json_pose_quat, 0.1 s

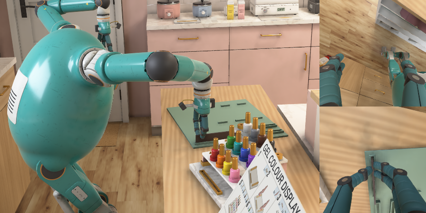R 375 -365 47, 1 5 -100, 22 98 5, 0, tips 0 -8 145, 12 8 146, -12 8 146. L 265 349 218, 0 0 -100, 0 -100 0, 126, tips 0 75 145, 12 -74 147, -12 -74 147. Base. Camera -412 -1786 750, 38 86 -34, 91 -42 -4
{"right": {"position": [0.375, -0.365, 0.047], "rotation": [0.002, 0.109, 0.994, 0.026], "gripper": 0.000, "thumb": [0.000, -0.008, 0.145], "index": [0.012, 0.008, 0.146], "middle": [-0.012, 0.008, 0.146]}, "left": {"position": [0.265, 0.349, 0.218], "rotation": [0.001, 1.000, 0.000, 0.000], "gripper": 0.126, "thumb": [0.000, 0.075, 0.145], "index": [0.012, -0.074, 0.147], "middle": [-0.012, -0.074, 0.147]}, "base": [0.000, 0.000, 0.000]}

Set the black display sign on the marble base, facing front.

{"right": {"position": [0.375, -0.365, 0.050], "thumb": [0.000, 0.011, 0.134], "index": [0.012, -0.009, 0.138], "middle": [-0.012, -0.008, 0.138]}}
